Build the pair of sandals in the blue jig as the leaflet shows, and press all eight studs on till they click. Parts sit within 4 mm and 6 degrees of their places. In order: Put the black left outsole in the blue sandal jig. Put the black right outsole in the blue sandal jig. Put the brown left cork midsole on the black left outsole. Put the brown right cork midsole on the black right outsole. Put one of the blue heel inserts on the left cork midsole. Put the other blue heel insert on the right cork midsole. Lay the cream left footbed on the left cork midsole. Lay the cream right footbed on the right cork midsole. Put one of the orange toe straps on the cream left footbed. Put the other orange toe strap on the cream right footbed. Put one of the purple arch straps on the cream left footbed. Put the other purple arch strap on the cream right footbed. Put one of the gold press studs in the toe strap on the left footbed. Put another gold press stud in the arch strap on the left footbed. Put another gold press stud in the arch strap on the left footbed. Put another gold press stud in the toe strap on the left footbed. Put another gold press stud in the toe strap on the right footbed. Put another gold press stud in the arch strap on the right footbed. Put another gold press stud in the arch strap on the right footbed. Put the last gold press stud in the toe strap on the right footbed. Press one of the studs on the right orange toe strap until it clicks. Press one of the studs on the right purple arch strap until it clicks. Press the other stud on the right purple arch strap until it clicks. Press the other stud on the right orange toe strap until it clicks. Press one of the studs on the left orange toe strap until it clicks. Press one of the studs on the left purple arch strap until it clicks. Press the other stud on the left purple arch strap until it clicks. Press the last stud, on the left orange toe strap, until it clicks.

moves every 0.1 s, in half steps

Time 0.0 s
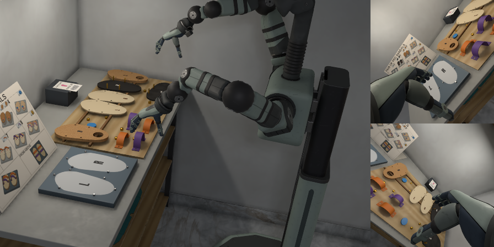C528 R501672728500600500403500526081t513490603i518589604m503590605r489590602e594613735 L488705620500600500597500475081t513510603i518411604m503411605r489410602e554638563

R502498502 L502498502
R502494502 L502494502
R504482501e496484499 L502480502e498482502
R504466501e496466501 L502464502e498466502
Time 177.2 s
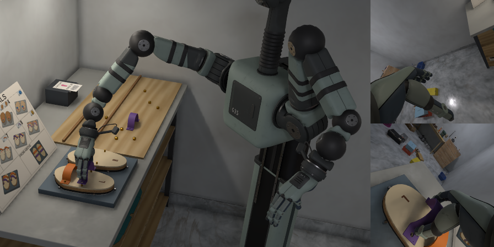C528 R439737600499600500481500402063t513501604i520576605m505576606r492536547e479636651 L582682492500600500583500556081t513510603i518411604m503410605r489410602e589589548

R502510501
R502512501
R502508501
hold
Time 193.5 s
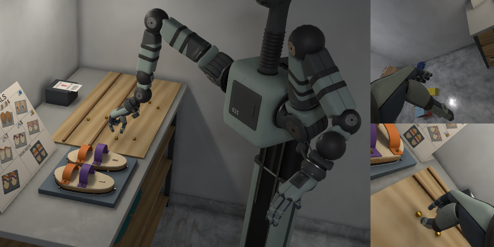C528 R455744686500600500402500520013t513521604i513557606m505537563r492534555e489627688 L582682492500600500583500556081t513510603i518411604m503410605r489410602e589589548

hold
hold
R501498498
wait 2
R503500500
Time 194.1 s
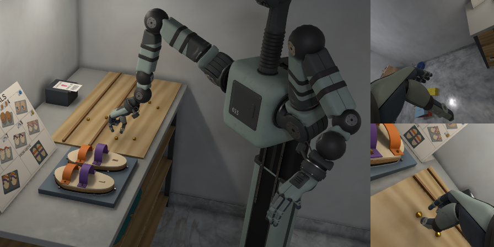C528 R455744686500600500402500520013t513521604i513557606m505537563r492534555e489627688 L582682492500600500583500556081t513510603i518411604m503410605r489410602e589589548

hold
R503500500
R500504497
R501512496
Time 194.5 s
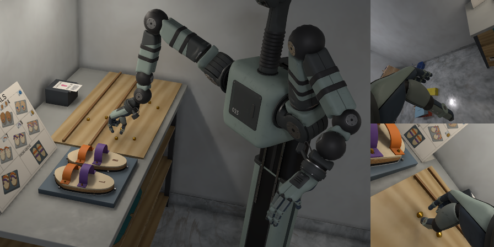C528 R455745685500600500402500520013t513521604i513557606m505537563r492534555e488627688 L582682492500600500583500556081t513510603i518411604m503410605r489410602e589589548

R500522497
R502530501
R503530500
R503520500
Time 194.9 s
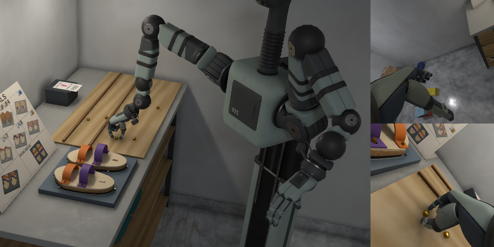C528 R454751685499600500402499520013t513521604i513556605m505537563r492534555e486633690 L582682492500600500583500556081t513510603i518411604m503410605r489410602e589589548

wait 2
Ri500501500
hold
Rt500503500i500496500
R504500501t500504500i500495500
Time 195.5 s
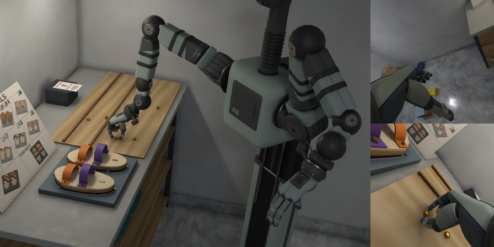C528 R454751685499600500402499520012t512522604i513557606m505537563r492534555e486634690 L582682492500600500583500556081t513510603i518411604m503410605r489410602e589589548

hold
R504500501t500504500i501493499
Rt500504500i501493499
hold
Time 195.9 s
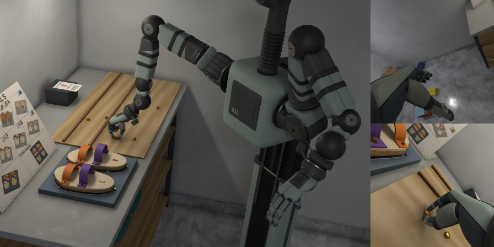C528 R454751685499600500402499520005t513527604i513552605m505537563r492534555e486633690 L582682492500600500583500556081t513510603i518411604m503410605r489410602e589589548

Rt500504500i501495500
Rt500502499i500497499
Rt500506498i501492497m500499498r500500499
Rt501508497i502489496m500500497r500500497
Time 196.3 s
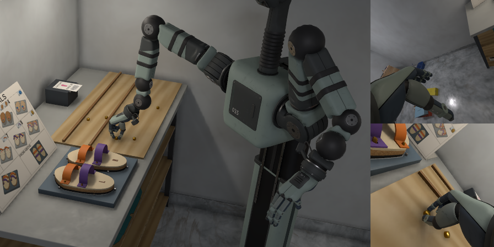C528 R455751685500600500402500520004t513528604i513551605m505537562r492534555e486633690 L582682492500600500583500556081t513510603i518411604m503410605r489410602e589589548

Ri502490497
Rt501509497m500500497
Rm500500497r500500498
R500484497r500500498
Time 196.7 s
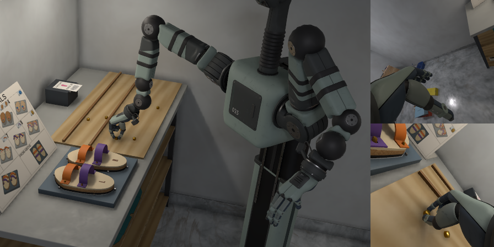C528 R455751685500600500402500520003t513529604i514550605m505537559r492534552e486633690 L582682492500600500583500556081t513510603i518411604m503410605r489410602e589589548

R499460492m500500497r500500498
R492438470
R480426436m500500498r500500498
R470426409m500500498
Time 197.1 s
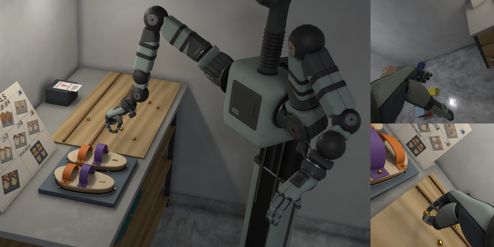C528 R451738676500600500402500520003t513528604i514550605m505537556r492534550e488623683 L582682492500600500583500556081t513510603i518411604m503410605r489410602e589589548

R465436392
R462450383m500500498r500501498
R460458382
R460466382
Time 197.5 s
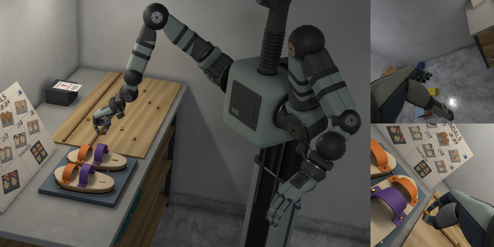C528 R442728650500600500402500520003t513528604i514550605m505537553r492535548e489615662 L582682492500600500583499556081t513510603i518411604m503410605r489410602e589589548

R460472379
R460478376t502508498m500501499r500501499
R460482376
R458490378
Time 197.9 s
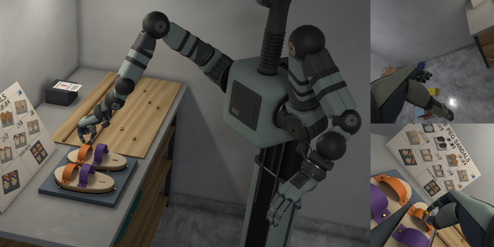C528 R433724623500600500402500520003t513528604i514550605m505538553r492536547e490616643 L582682492500600500583500556081t513510603i518411604m503410605r489410602e589589548

R458500378
R460514379
R461530384
R467546406
